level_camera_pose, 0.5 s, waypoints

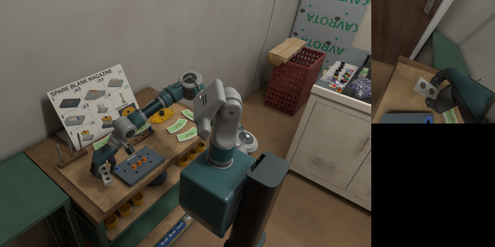R -284 867 763, -1 100 1, -87 0 -49, 29, tips 15 25 124, 24 70 125, 6 69 125, -10 41 58, -21 40 52. Base. Camera 936, 3 61 79, 100 -5 0
R429717441499600501413500451029t500500500i500500500m500500500r500500500l500500500 B500500500

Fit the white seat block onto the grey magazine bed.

R449712456499600501403499524014t501513497i499494499m499493498r500500499
